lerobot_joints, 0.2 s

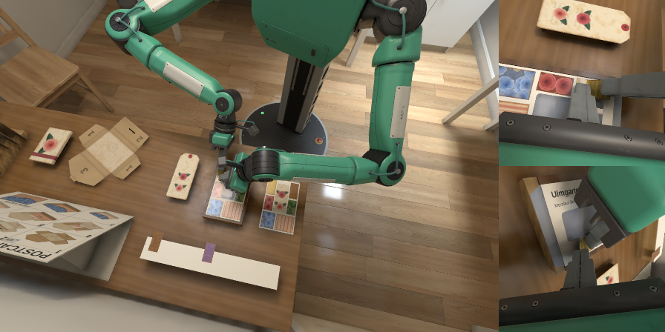R joints 79 28 -100 116 -146 70 -9, 574 -10 62, 61 21 -77, 72 26 64, 0. L joints 47 28 -54 101 -116 69 -15, 606 14 50, 21 -59 -78, -94 -34 0, 0. Torso joints 620. Base. Camera 803 239 781, -35 -22 -91, -52 85 0
{"right_j1.pos": 79.3, "right_j2.pos": 27.8, "right_j3.pos": -100.4, "right_j4.pos": 115.7, "right_j5.pos": -145.7, "right_j6.pos": 70.3, "right_j7.pos": -8.9, "right_grip.pos": 0, "left_j1.pos": 47.0, "left_j2.pos": 27.8, "left_j3.pos": -54.0, "left_j4.pos": 100.8, "left_j5.pos": -115.9, "left_j6.pos": 68.9, "left_j7.pos": -15.1, "left_grip.pos": 0, "t1.pos": 620.0, "forward.pos": 0.0, "left.pos": 0.0, "turn_left.pos": 0.0}

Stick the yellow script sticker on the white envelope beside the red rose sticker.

{"right_j1.pos": 79.4, "right_j2.pos": 27.8, "right_j3.pos": -100.3, "right_j4.pos": 115.9, "right_j5.pos": -145.4, "right_j6.pos": 70.4, "right_j7.pos": -9.0, "right_grip.pos": 0, "left_j1.pos": 46.8, "left_j2.pos": 27.7, "left_j3.pos": -54.3, "left_j4.pos": 100.4, "left_j5.pos": -116.1, "left_j6.pos": 68.9, "left_j7.pos": -15.2, "left_grip.pos": 0, "t1.pos": 619.7, "forward.pos": 0.0, "left.pos": 0.0, "turn_left.pos": 0.0}
